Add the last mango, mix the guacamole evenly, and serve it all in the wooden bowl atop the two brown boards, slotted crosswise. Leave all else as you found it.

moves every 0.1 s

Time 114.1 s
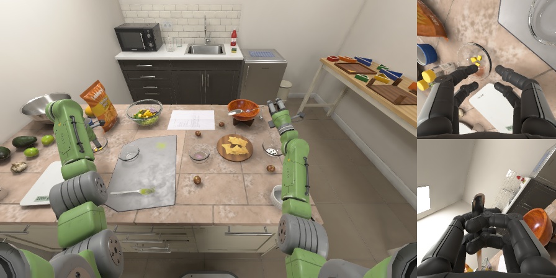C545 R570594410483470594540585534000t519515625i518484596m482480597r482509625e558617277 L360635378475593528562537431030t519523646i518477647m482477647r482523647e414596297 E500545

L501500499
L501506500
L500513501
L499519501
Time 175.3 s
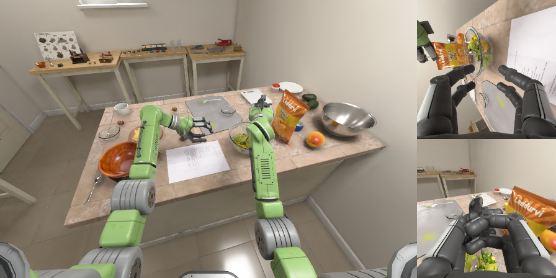C545 R557597405526521594596488476000t519517623i518486591m482480596r482509622e544625279 L495624386583553518448585489042t519529647i518471647m482471647r482529647e446606299 E500545

R486463521503485503500i500493499m500498502
R480472527505486505500m500496503
R475485527507487507500
R477503521508489507500
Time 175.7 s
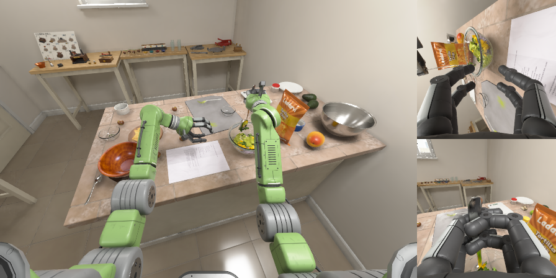C545 R548589416506514599600498495000t519517625i518485591m482480596r482510622e546619287 L495624386583553518448585489042t519529647i518471647m482471647r482529647e446606299 E500545

R486524509507491506500
R495535501504494503500
R500532499501497500500
R501522499499499499500i500493499m500498503
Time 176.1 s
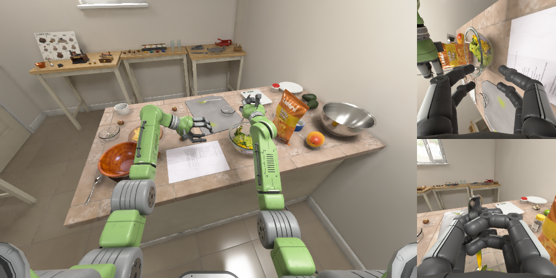C545 R545601418498511599600500502000t519517625i518485591m482480595r482510621e547624284 L495624386583553518448585489042t519529647i518471647m482471647r482529647e446606299 E500545

R502516498498500498500m500497503
R505513496498500496500m500496502
R510512491497500495500m500495501r500508493
R515509486496500494500m500494500
